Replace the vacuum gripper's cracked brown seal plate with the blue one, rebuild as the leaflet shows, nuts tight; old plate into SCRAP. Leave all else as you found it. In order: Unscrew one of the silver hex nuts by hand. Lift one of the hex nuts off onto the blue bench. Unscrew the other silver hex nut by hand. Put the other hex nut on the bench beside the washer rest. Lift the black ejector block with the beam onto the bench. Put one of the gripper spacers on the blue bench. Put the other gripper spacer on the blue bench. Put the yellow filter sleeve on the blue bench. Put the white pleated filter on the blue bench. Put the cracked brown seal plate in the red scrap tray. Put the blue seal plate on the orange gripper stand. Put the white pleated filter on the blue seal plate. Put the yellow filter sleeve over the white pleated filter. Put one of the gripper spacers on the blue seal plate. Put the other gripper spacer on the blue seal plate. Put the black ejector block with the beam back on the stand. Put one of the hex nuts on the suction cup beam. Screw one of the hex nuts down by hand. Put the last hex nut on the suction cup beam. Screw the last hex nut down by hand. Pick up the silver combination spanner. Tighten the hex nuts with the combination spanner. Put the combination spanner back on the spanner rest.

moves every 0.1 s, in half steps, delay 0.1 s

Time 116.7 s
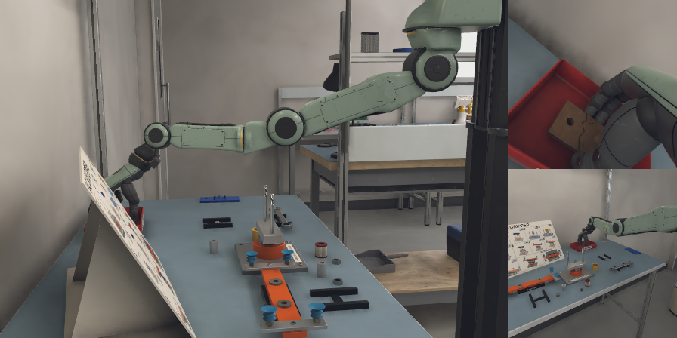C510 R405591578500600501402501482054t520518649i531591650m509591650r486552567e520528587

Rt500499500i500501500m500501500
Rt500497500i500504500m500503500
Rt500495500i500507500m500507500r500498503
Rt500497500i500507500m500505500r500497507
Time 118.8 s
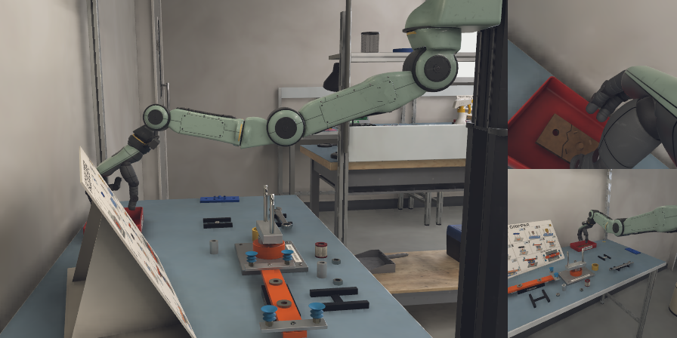C510 R405579578500600501402500482065t520513649i530600651m508594648r486548580e520528587

Rt500478499i492519499m500464451
Rt500483498i493514497m502478460
hold
Rm500497492
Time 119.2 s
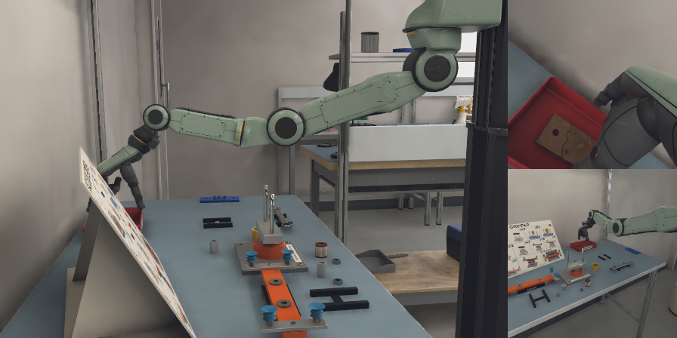C510 R405579578500600501402500482080t520488648i521622650m508553598r486548580e520528587

Rm500500494
Rt500501500i499498500m500501495
R500492500t500505501i499494501
R501480502t500508501i500492500
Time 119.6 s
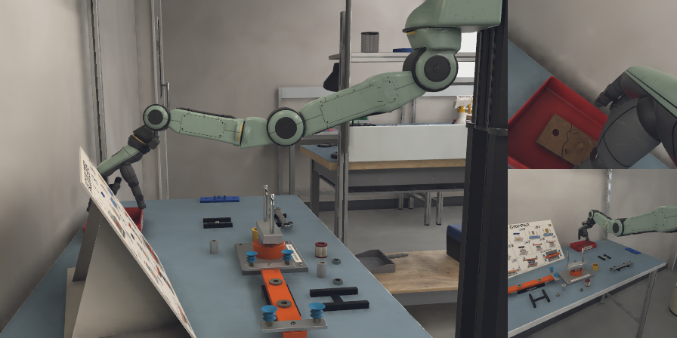C510 R405579578500600501402501482079t520488648i520619650m508552590r486548580e520528587

R503464505500502500500t500510501i500493499
R509456511500506500500t500510500
R519464526502512499500t500510500i500494499
R532480539503518498500t500510500i500493500
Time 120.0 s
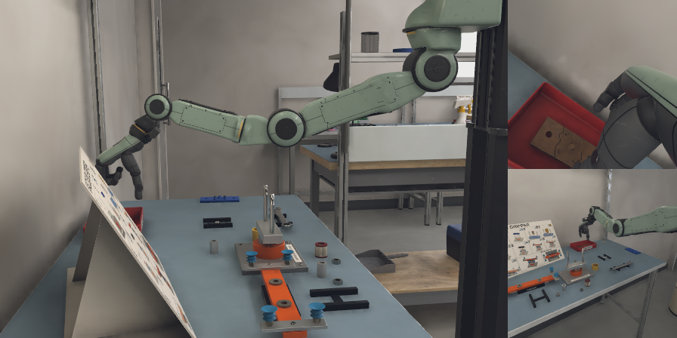C510 R407571580500600502401500485061t520501649i520610650m508553590r486548580e520529587

R542494557502526496500t500509499i500490496
R551504568504532495500t500510493i500490490
R554508573504534495500t501511486i501490485
R556510574505536497500t501510484i502491485
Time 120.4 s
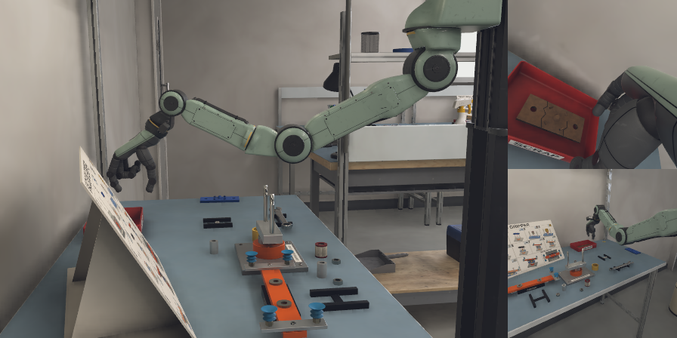C510 R416570592502600504400502506041t520514645i520596643m508553590r486548580e525540589

R555510575507536496500t501506488i502491491
R555510575506534494500t501506493i502491496
R555508575506534494500t501508496i501491499
R556510577506536494500t501510498
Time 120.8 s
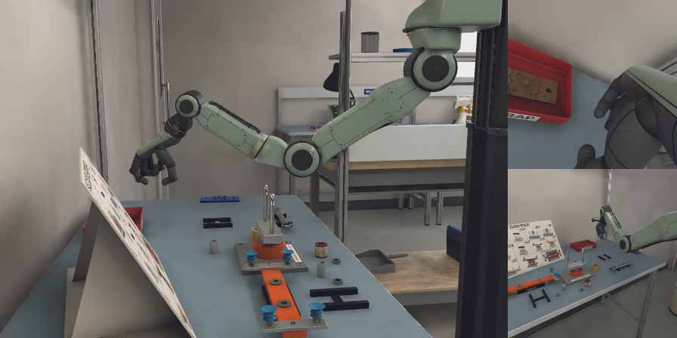C510 R428572609505600506405503532025t522524630i523584631m508553590r486548580e532550593

R555510575504536495500i500495500
R555508575504536495500t500502500i500497500
R555508575506536494500t500501500
R555508575506534494500t500501500
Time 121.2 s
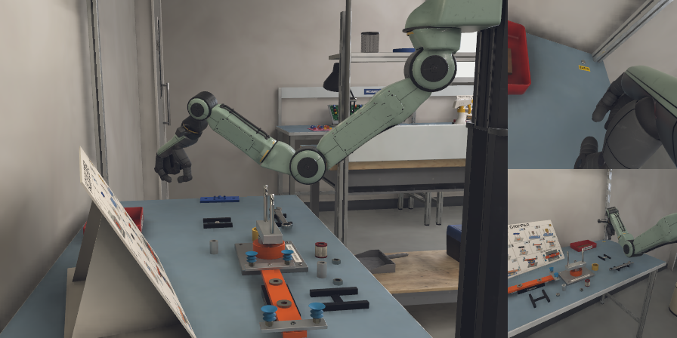C510 R440573625509599507417503556014t522532629i523578631m508553590r486548580e537556597

R556510577506534494500t500503500
R556508577505536497500t500501499i500498499m500500499r500500499
R555508575505536497500t500501500i500499500m500499500r501500500
R555510575506536494500t500501500m500499500r501500500
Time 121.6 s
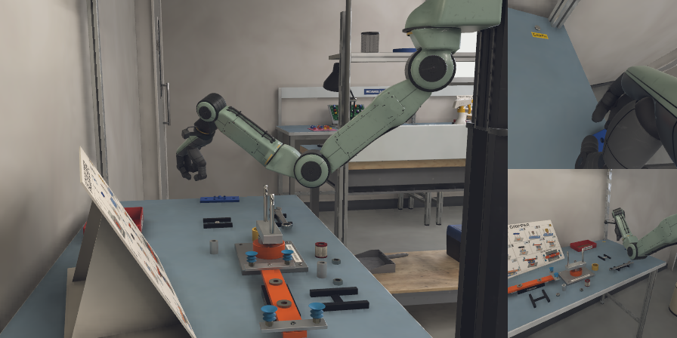C510 R453575642513599507435503576012t522534628i523577630m508553589r486548579e541559601

R555508575506534494500t500503499i500497499m500500498r500500498
R555508575505534497500t500501500i500501500m500501500r499500500
R551514568505532497500
R542520557504526495500
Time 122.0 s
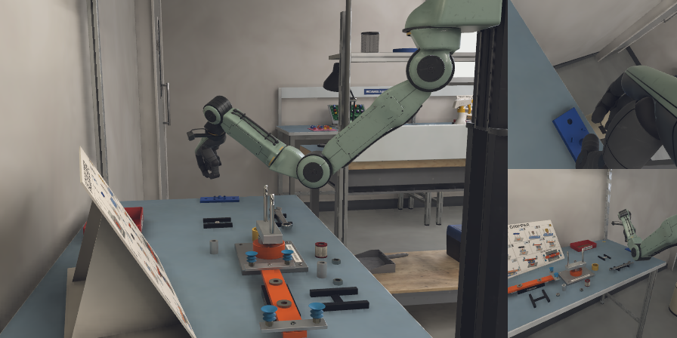C510 R465577658517598507457501590010t522536628i524576630m508552589r486548579e543561607

R527532540502518496500r500500501
R516540523503512498500
R508534509
R502524503
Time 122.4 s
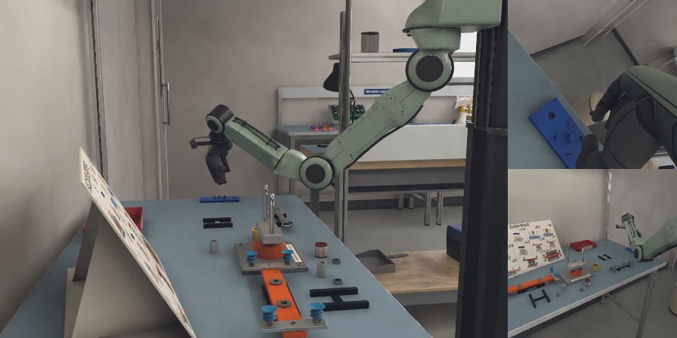C510 R470584666519598506469500595011t522535629i523578630m508553589r486548580e546563609

R500512500
R500504500
hold
hold
R501508497
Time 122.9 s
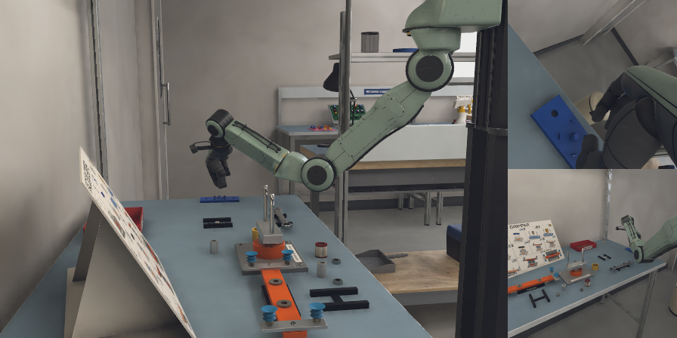C510 R470586666520598507469500595011t522535629i523578630m508553589r486548580e547564609

R501520495500498500500t500502500i500498500
R501532495t500505500i500495500
R501538497
R499534498i501495500
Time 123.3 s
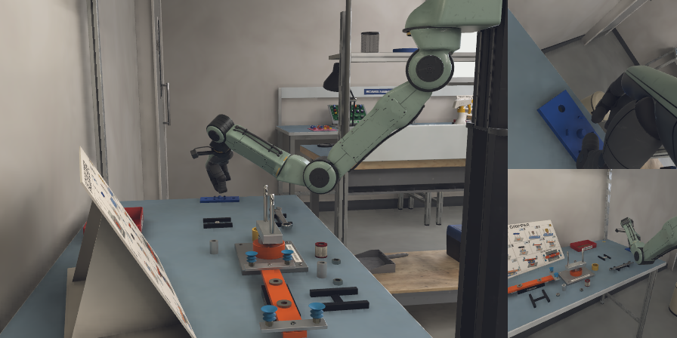C510 R470591665520598507468500595006t522538629i524575631m508553589r486548580e549565608

R500522500i501495500
R500510500i501495500
Rt500501500i500495500
Rt500503500i500496500
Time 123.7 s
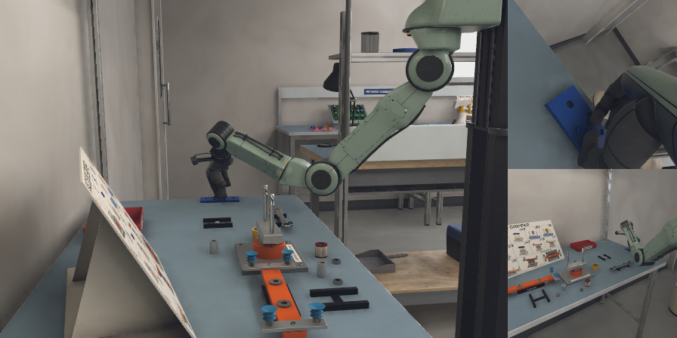C510 R470595665519598507468499595001t522540629i525569630m508553589r486548580e550567608

Rt500501500i500501500
Rt500502499i500499499r500500499
Rt501503498i501497498m500500497r500500497
Rm500500496r500500496
R500496500t501504499i501496499
R500486500t500504498m500500496r500500497e500484500
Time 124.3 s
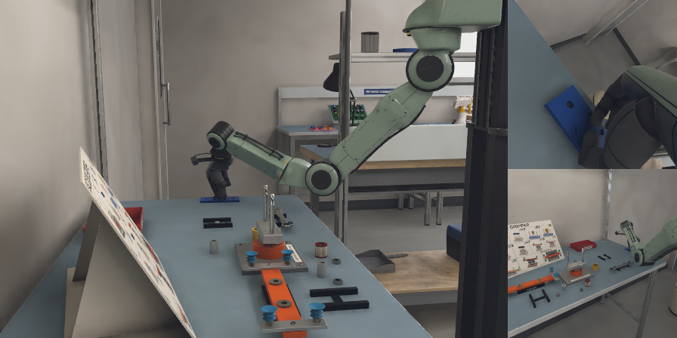C510 R470595665519598507468500595000t522541628i525568630m508553587r486548577e550567608

R500474500t500505498i500495498m500500496r500500497e500472500
R500464500t500506497i500494497m500500496r500500497e500462500
R500456500t501507497i501493497m500500496r500501497e498458501
R500448500m500500496r500501497e497454502
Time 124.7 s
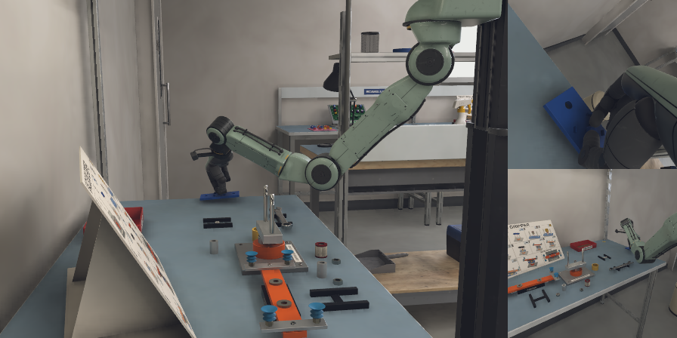C510 R471590665520598507468500595000t522541629i525568631m508553582r486548573e550562608

R500446500e497454502
R500452500m500501497r500501497e498456501
R500456500e498458501
R500458500e498460501
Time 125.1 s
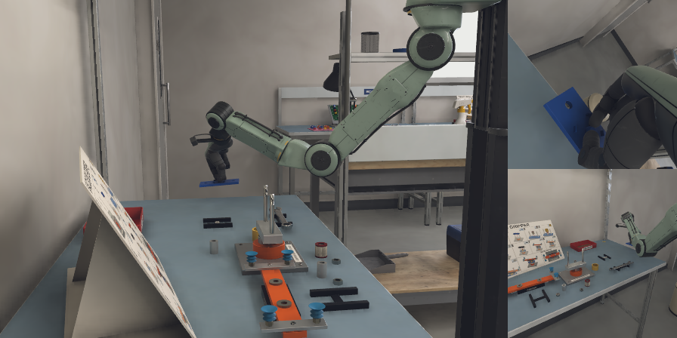C510 R470579665519598507468500595000t523541629i525567631m508553578r486550570e550552608

R500460500m500500499r500502498e498460501
R500464500e500460500
R502462499e500460500
R502460499e500460500
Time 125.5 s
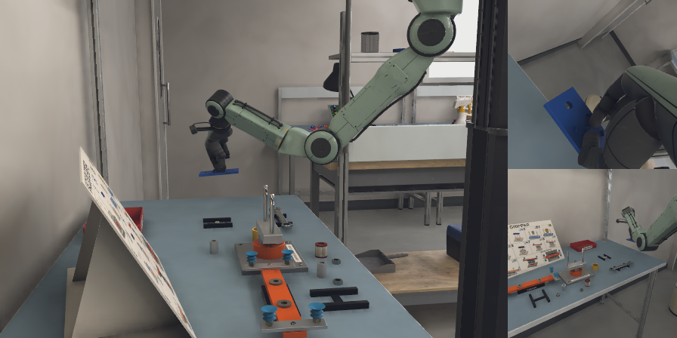C510 R470570665520598507468500595001t523541629i525567631m508554576r486552567e549543608

R500458500e500458500
R500458500e498456501
R500456500e498456501
R500458500e498458501
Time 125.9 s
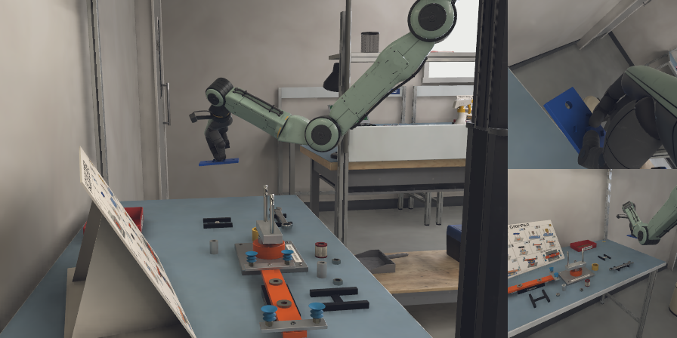C510 R470561665520598507468500595001t523541629i525567631m508554576r486552567e550534608

R500458500e500460500
R500458500e498458501
R500458500e500458500
R500458500e500458500
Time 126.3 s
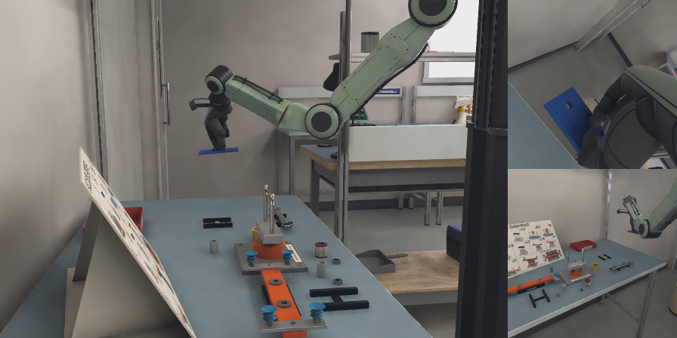C510 R470552665519598507468500595001t523541629i525567631m508554576r486552567e550525608

R502458499e500458500
R500458500e500458500
R500466500e500460500
R500474500e502464499
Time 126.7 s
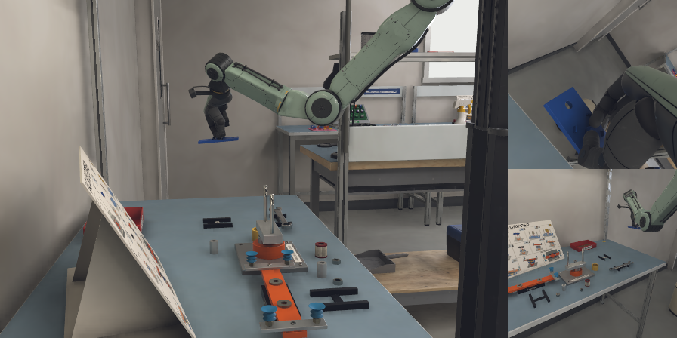C510 R470543665519598507468500595001t523541629i525567631m508554576r486552567e550515608

R500484500e502478499
hold
hold
hold
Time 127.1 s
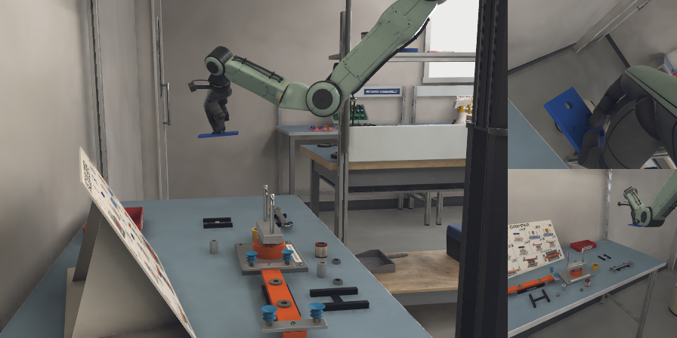C510 R470539665520598507468500595001t523541629i525567631m508554576r486552567e550510608

hold
R502490499
R501480497
R501470495500498500500
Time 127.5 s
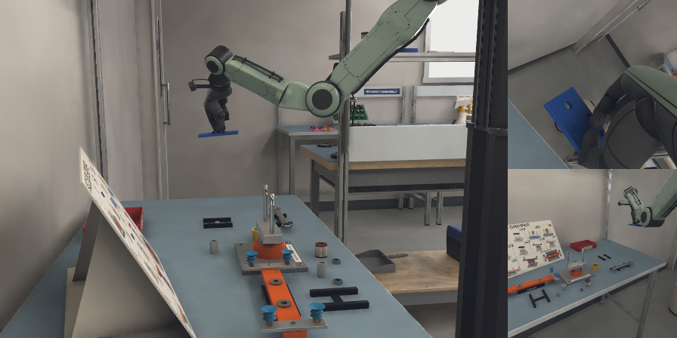C510 R471538665519598507468500595001t523541629i525567631m508554576r486552567e550510608

R502466487500496500500
R506472466499490498500
R510484446499482498500
R516496424500476500500
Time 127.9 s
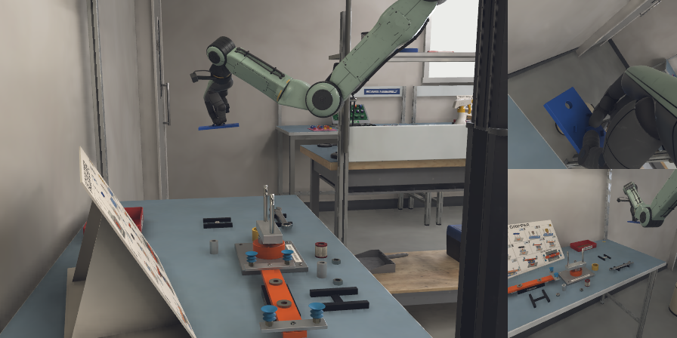C510 R471532660519598508462500593001t523541629i525567631m508554576r486552567e550511607

R518504407500472500500
R520508398500468500500
R521508396499466498500
R521508396497466499500
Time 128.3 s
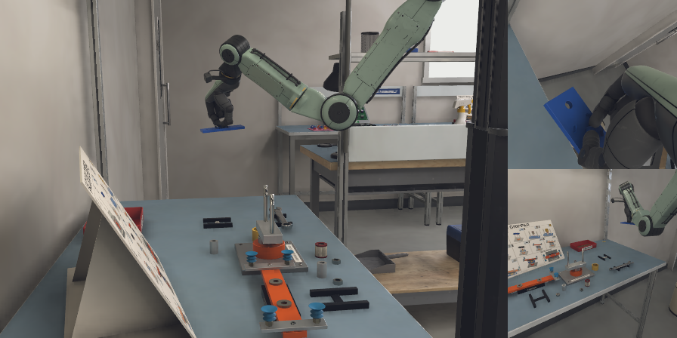C510 R475533640516598513442499582001t523541629i525567631m508554576r486552567e558519598

R521508396497468499500
R520510394499468498500
R520510394499466498500
R520508394497466499500
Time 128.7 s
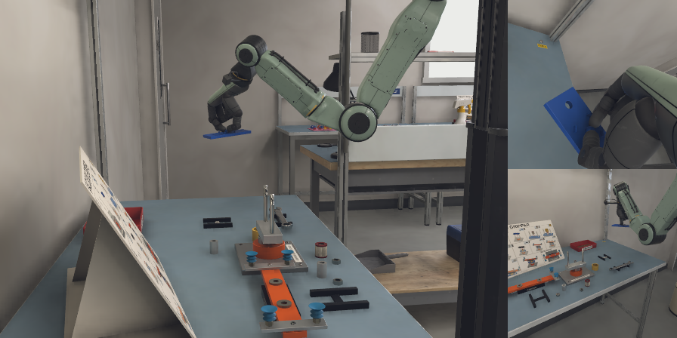C510 R480535617513598517424499565001t523541629i525567631m508554576r486552567e568526589

R521508396497466499500t500507497i502492495
R521510396499466498500
R521510396497466499500
R520508394497466499500
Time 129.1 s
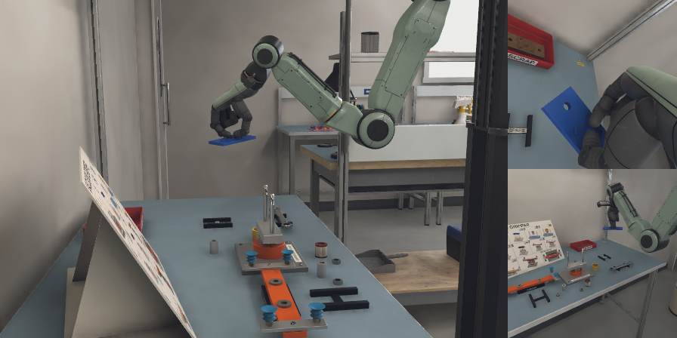C510 R485537594508598519410499543001t522541629i525567631m508554576r486552567e577530582

R521508396498468501500
R521510396498468501500
R521508396497466499500
R521508396499466498500
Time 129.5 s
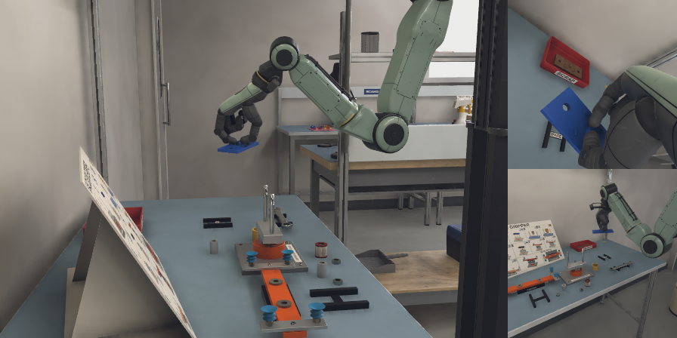C510 R489538571503598521402499519001t522541629i525567631m508554576r486552567e584532578

R520510394499466498500
R520510394497466499500
R521508396497466499500
R521508396497466499500
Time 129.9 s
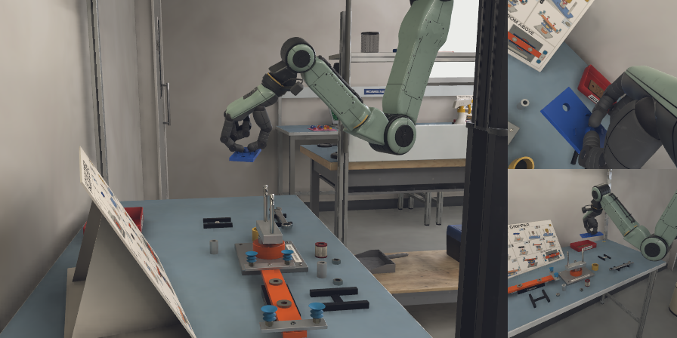C510 R494540548498598521400499493001t522541629i525567631m508554576r486552567e588533574

R519508397497466499500
R518510407498470501500i501493496
R516512419498474501500
R511524443497482499500
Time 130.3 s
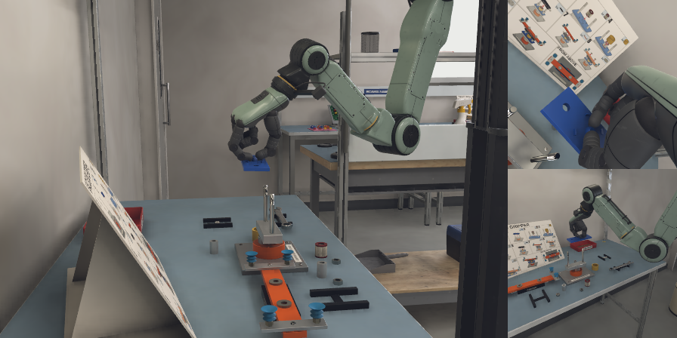C510 R498543527493598520405499470001t522541629i525567631m508554576r486552567e590532569

R505536465497488499500
R503536485
R500524496
R500512500
